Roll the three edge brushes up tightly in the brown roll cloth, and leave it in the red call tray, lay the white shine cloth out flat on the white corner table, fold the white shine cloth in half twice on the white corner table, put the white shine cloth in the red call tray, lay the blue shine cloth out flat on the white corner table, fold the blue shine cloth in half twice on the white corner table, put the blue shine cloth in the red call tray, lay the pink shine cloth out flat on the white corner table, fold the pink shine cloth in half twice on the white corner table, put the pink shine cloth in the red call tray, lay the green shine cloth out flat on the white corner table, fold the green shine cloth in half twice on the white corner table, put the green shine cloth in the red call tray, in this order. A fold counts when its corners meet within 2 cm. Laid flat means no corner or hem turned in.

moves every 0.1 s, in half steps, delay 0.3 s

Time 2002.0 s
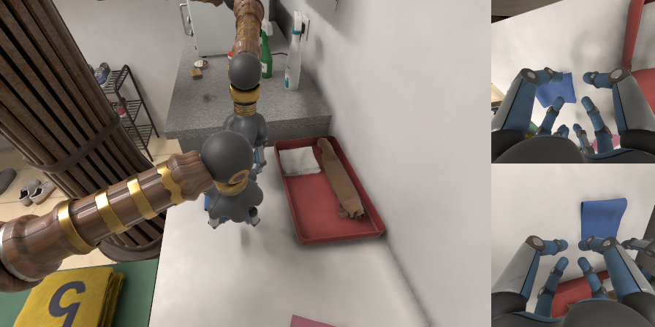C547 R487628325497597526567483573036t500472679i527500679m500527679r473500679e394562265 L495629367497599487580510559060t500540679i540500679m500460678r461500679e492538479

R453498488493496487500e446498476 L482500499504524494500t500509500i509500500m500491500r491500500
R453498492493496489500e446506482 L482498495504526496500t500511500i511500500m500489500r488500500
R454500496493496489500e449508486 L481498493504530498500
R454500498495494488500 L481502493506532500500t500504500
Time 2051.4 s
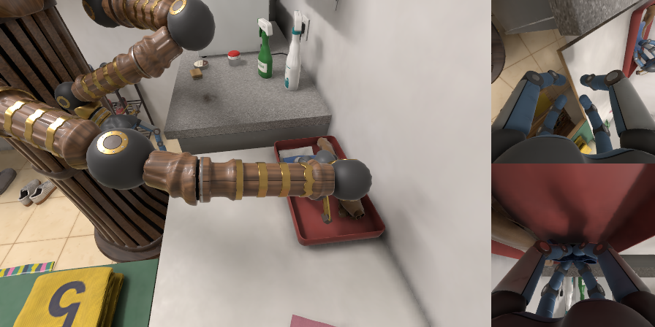C547 R545638362496574567426453548009t500485677i513498676m497514676r486502676e445567317 L419632381565574483569452555046t500533679i533500679m500468679r468500679e467539398

hold
hold
hold
R496498502
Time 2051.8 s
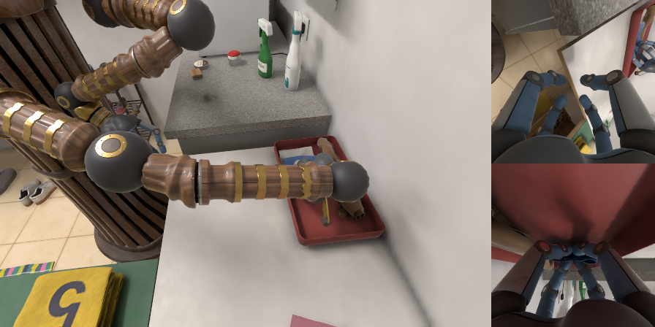C547 R545640361497575566426454549009t500485677i513498676m497514676r486502676e444568315 L419632381565574483569452555046t500533679i533500679m500468679r468500679e467539398

Rt500505498i493502497m503494497r505498498
R498496500498502502500t500504498i494502497m503495497r504498498
Rt500503498i496502498m503496498r503498498
R496494504t500499499i501501500m503501500r499498500
R496494504t500495501i507501502m503506502r494498502
R496494504t500494501i508502502m502507502r492498503
Rt500494501i508502502m501507502r492499503
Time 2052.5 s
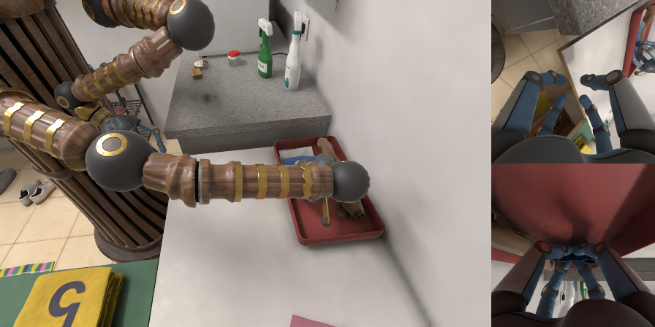C547 R545640361497576565427454550010t500484677i513499676m498514676r486502676e444567316 L419632381565574483569452555046t500533679i533500679m500468679r468500679e467539398

Rt500497501i504501501m500504501r496500502
R496498500
R496498498498500500500
R496498496496500500500
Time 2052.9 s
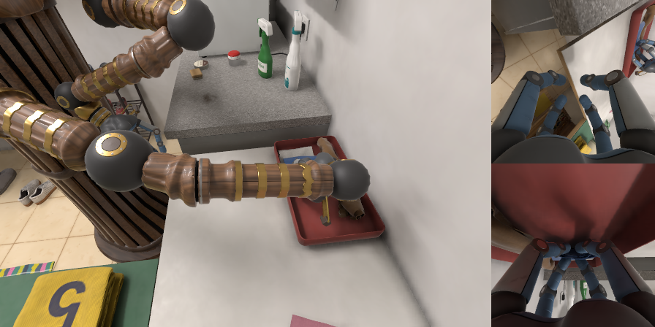C547 R545639361497576565427454550024t500478678i522500679m500522679r478500679e444567316 L419632381565574483569452555046t500533679i533500679m500468679r468500679e467539398

R498496494494500498500
R497496492492500499500
R497498490490500501500
R497498490490500501500
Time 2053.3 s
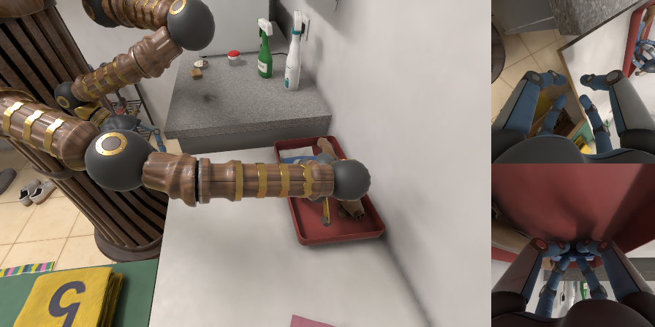C547 R545639360497577564427454551026t500477679i522500679m500523679r477500679e444567315 L419632381565574483569452555046t500533679i533500679m500468679r468500679e467539398

R497498490490500499500
R497498488488500499500
R497496490490500499500
R497496492490500499500
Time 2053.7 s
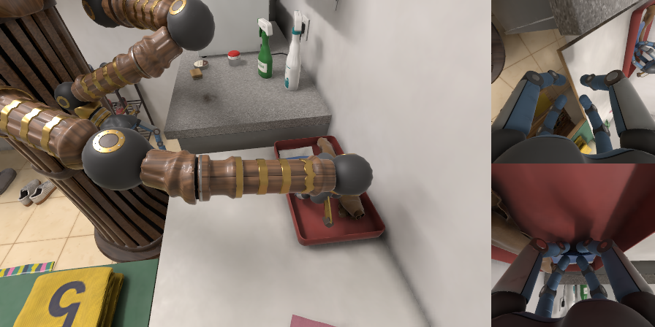C547 R546639357497581558427458554026t500477679i522500679m500523679r477500679e444565314 L419632381565574483569452555046t500533679i533500679m500468679r468500679e467539398

R497498490490500499500
R499498490490500501500
R499498486490500501500
R497498488490500499500
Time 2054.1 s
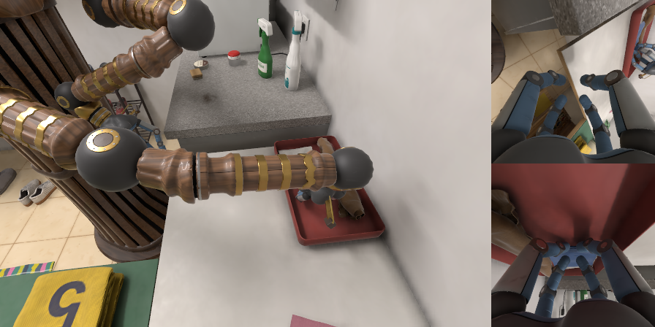C547 R546640355498585552427463557026t500477679i522500679m500523679r477500679e444563313 L419632381565574483569452555046t500533679i533500679m500468679r468500679e467539398

R497498488490500499500
R499498488490500499500
R499496490490500499500
R497496492492500501500e509488515
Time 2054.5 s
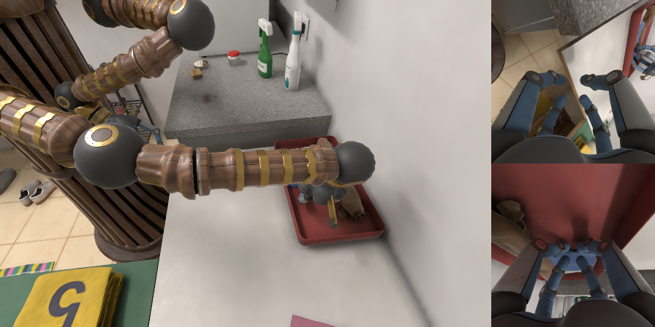C547 R546640351498589545427468560026t500477679i522500679m500523679r477500679e444561313 L419632381565574483569452555046t500533679i533500679m500468679r468500679e467539398

R498498494494500500500
R498498496
hold
hold
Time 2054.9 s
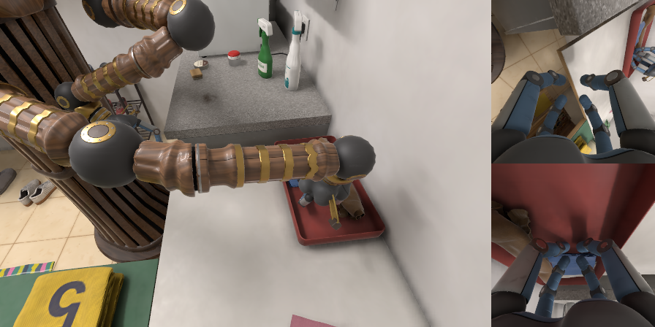C547 R546640348498592540427471562026t500477679i522500679m500523679r477500679e445558313 L419632381565574483569452555046t500533679i533500679m500468679r468500679e467539398

hold
R498488502
R498476500
R498470498
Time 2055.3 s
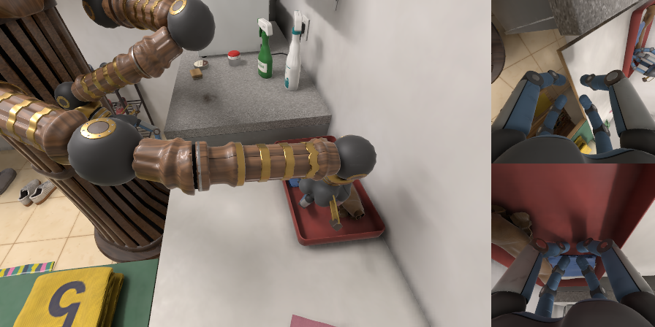C547 R546640347498592539427472562026t500477679i522500679m500523679r477500679e444558312 L419632381565574483569452555046t500533679i533500679m500468679r468500679e467539398

R496472496498502500500t500499500i501500500m500501500r499500500
R493466487494510500500
R490456475490520501500t500498500i502500500m500502500r498500500
R489448469486524501500e483458463
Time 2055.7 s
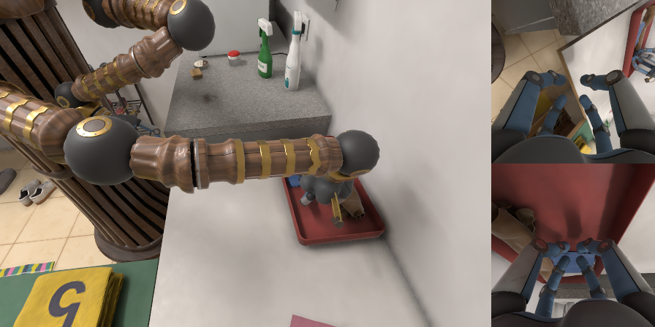C547 R547635347498592539427472562026t500477679i522500679m500523679r477500679e444556311 L419632381565574483569452555046t500533679i533500679m500468679r468500679e467539398

R489450469486524501500t500498500i503500500m500502500r498500500e486454471
R489450469486524501500
R489454467488524501500t500498500i503500500m500502500r498500500
R487472459490526501500m500502500
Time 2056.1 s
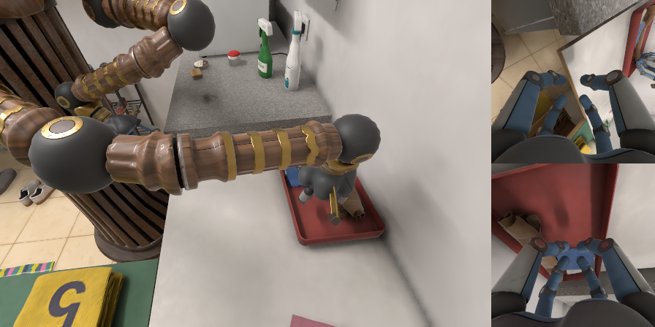C547 R545626340503595531437478575029t500475679i524500679m500524679r476500679e440547300 L419632381565574483569452555046t500533679i533500679m500468679r468500679e467539398

R484490451494526502500t500498500i502500500m500502500r497500500
R484498447496526502500m500502500e482494475
R484498447498528502500t500498500i502500500m500502500r497500500e482492475
R484496447498528500500t500498500m500502500e480490474
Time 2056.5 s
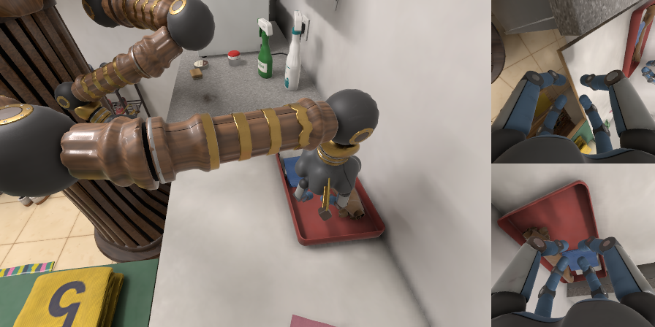C547 R543619331508597521453485587033t500473679i527500679m500526679r474500679e435541293 L419632381565574483569452555046t500533679i533500679m500468679r468500679e467539398

R482498449496526500500t500498500i502500500m500502500r498500500 L498500504
R484496449496526500500t500498500i502500500m500502500
R484496447496526502500t500498500i502500500m500503500r498500500
R482498447496526502500t500498500i502500500r498500500
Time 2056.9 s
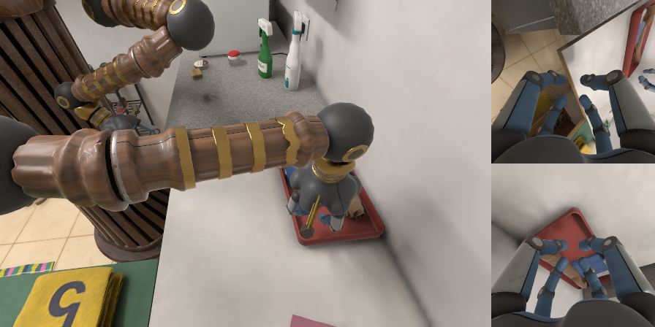C547 R540619319511598518473486595038t500471679i529500679m500529679r471500679e429538285 L419632381565574484569452555046t500533679i533500679m500468679r468500679e467539398

R484498449496528502500t500498500i502500500m500502500r498500500e485494485
R484502449496530502500r498500500e491494489
R486506453494530504500t500498500i502500500m500502500r498500500e496498496
R486510453494530504500e498502498
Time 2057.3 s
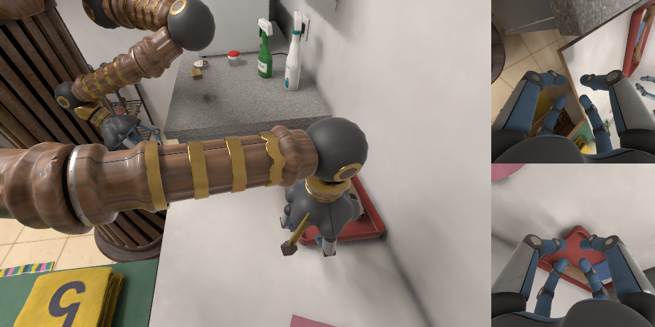C547 R537619306513598512493488599043t500469679i531500679m500531679r469500679e424536280 L419632381565574483569452555046t500533679i533500679m500468679r468500679e467539398

R486508453496532504500t500498500i502500500m500502500r498500500e498500498
R486508451496532504500t500499500
R486508451494530504500t500499500i502500500m500502500r498500500
R484510453494530504500
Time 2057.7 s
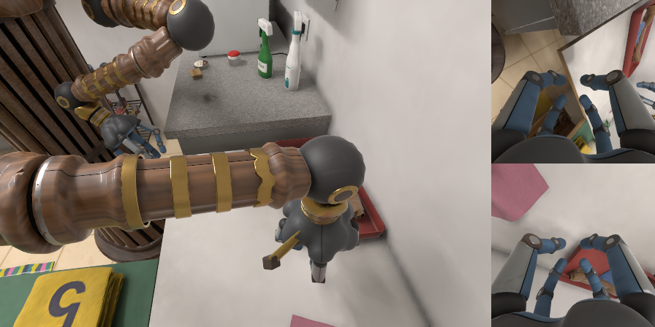C547 R534621295512599506517492598047t500467679i533500679m500533679r467500679e422534278 L419632381565574483569452555046t500533679i533500679m500468679r468500679e467539398

R486508453494532504500t500498500i502500500
R486508453496532506500m500501500r499500500e509504509
R486508455496532506500t500499500
R491512461498530504500
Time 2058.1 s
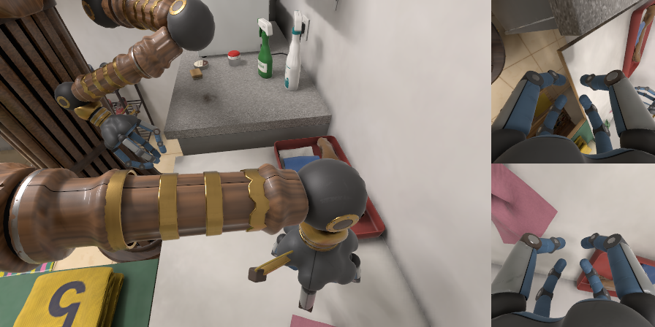C547 R531623283510600501540495591050t500466679i535500679m500535679r465500679e421535276 L419632381565574483569452555046t500533679i533500679m500468679r468500679e467539398

R493516466500530504500
R495516468500530504500
R495516468500530502500
R495518468502530502500
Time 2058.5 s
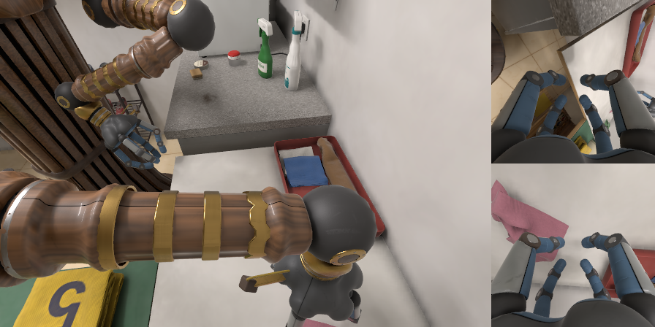C547 R529627273506600498561498579052t500464679i536500679m500536679r464500679e422537277 L419632381565574483569452555046t500533679i533500679m500468679r468500679e467539398

R495516468502530504500
R495516468502530504500
R496516472500528504500e524522530
R497508484500518502500
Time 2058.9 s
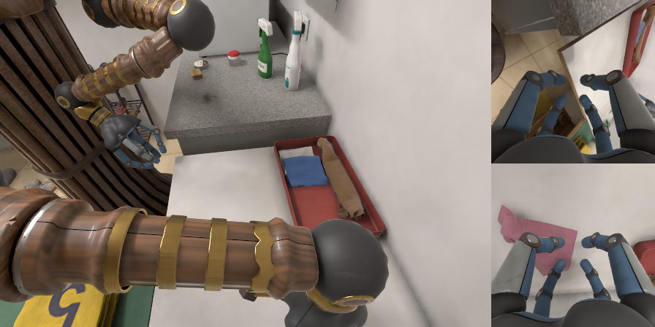C547 R528631265502600499578499562052t500464679i536500679m500536679r464500679e424541280 L419632381565574483569452555046t500533679i533500679m500468679r468500679e467539398

R498498496
hold
hold
hold
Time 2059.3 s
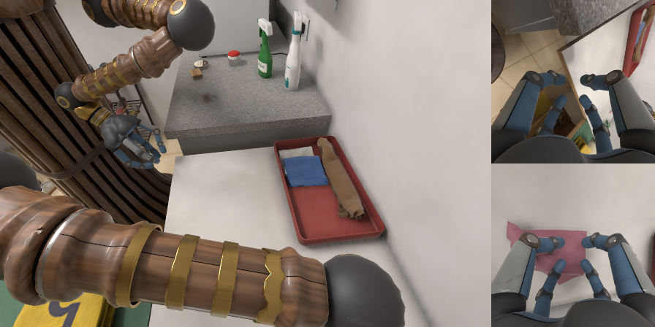C547 R528634260500600500588500548052t500464679i536500679m500536679r464500679e427544282 L419632381565574483569452555046t500533679i533500679m500468679r468500679e467539398

hold
R500498504
hold
hold
hold
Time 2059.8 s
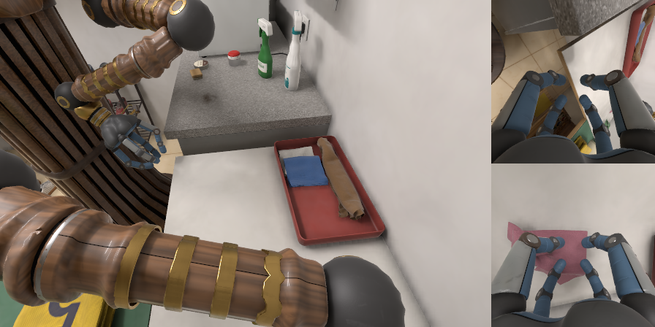C547 R528634260500600500588500548052t500464679i536500679m500536679r464500679e427544282 L419632381565574483569452555046t500533679i533500679m500468679r468500679e467539398

R498496502
Re505522510
Re505534508
Re503534508
Re505528510
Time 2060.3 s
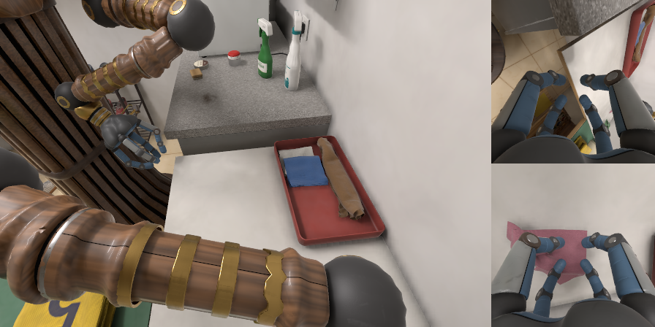C547 R528634260500600500587500548052t500464679i536500679m500536679r464500679e427545282 L419632381565574483569452555046t500533679i533500679m500468679r468500679e467539398

Re507528511
Re509528513
hold
hold
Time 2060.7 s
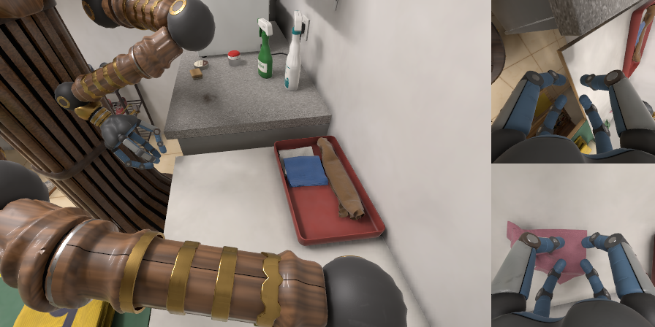C547 R528634260500600500587500549052t500464679i536500679m500536679r464500679e426550282 L419632381565574483569452555046t500533679i533500679m500468679r468500679e467539398

hold
R498504502
R498512500
R500520496
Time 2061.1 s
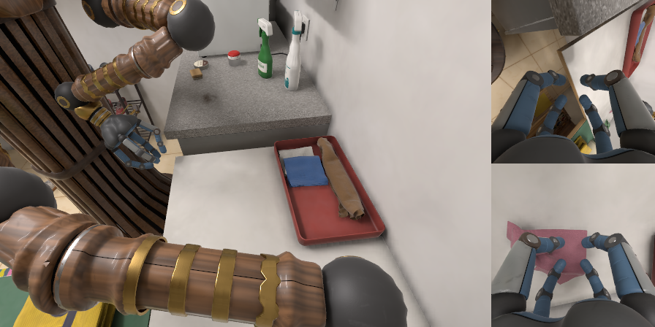C547 R528634260500600500587500548052t500464679i536500679m500536679r464500679e426552282 L419632381565574483569452555046t500533679i533500679m500468679r468500679e467539398

R500522496
R500520498
R500518498
R500516498
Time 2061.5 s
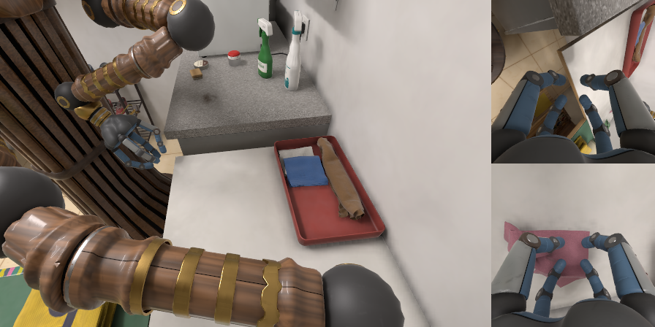C547 R529638259500600500588500548052t500464679i536500679m500536679r464500679e427555284 L419632381565574483569452555046t500533679i533500679m500468679r468500679e467539398

R498512498
R498508500
R498504500
hold
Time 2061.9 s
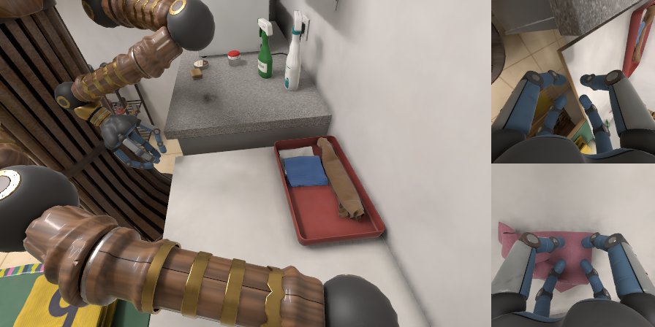C547 R529643257500600500588500548052t500464679i536500679m500536679r464500679e429557287 L419632381565574483569452555046t500533679i533500679m500468679r468500679e467539398

hold
R494504504r499500500
R492504505
R489504507500498500500
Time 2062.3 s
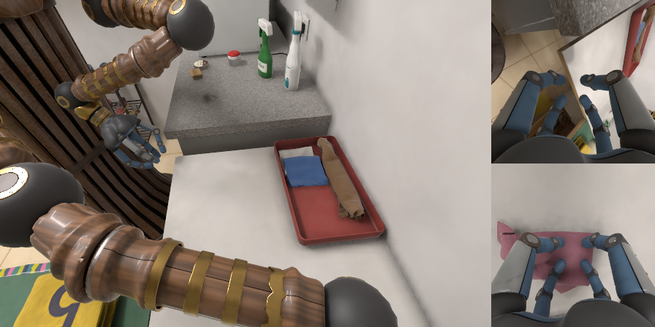C547 R529643257500600500587500548051t500465679i536500679m500535679r465500679e430557288 L419632381565574483569452555046t500533679i533500679m500468679r468500679e467539398

R483502509r499500500
R481502512500498500500i501499501m501501501
R479502510t500498501r499499500
R479502510500498500500
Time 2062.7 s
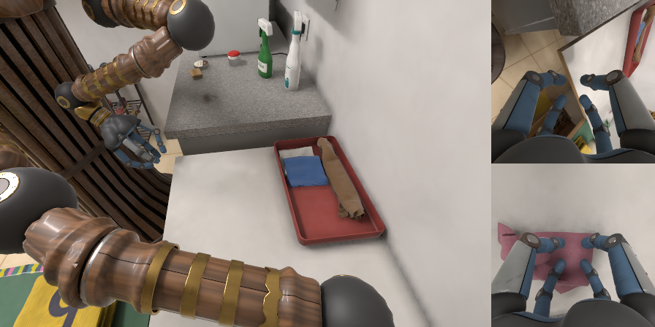C547 R528643258500600499587500549050t500465679i535501678m499535678r464500679e427557284 L419632381565574483569452555046t500533679i533500679m500468679r468500679e467539398

R477504510i502499501
R473504512502496500500
R471504512t500498500r501500500
R469504513500496502500m501501500e478500482
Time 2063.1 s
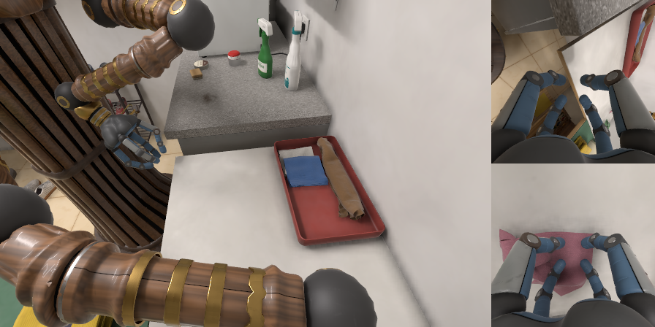C547 R524643259501600499586500550051t500465679i535500678m500536679r464499679e421558278 L419632381565574483569452555046t500533679i533500679m500468679r468500679e468539398

R465504515500494502500i503499501
R463504515t500498501
R463504513502496500500
R463504515500494500500
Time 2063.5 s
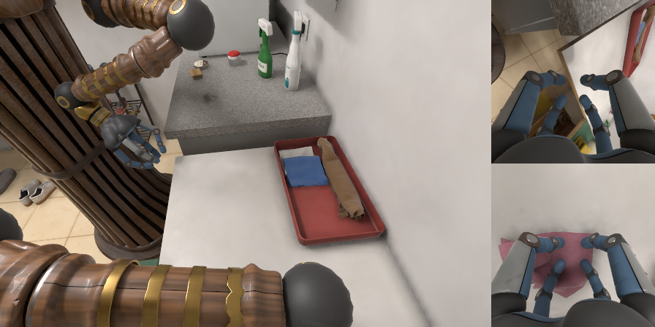C547 R518643262501600499584500554052t500464679i534500678m500536679r464499679e414557271 L419632381565574483569452555046t500533679i533500679m500468679r468500679e468539398

R463504517500492502500i504500502
R463504517500492502500
R463504515502494502500e477500484
R465504517502494500500
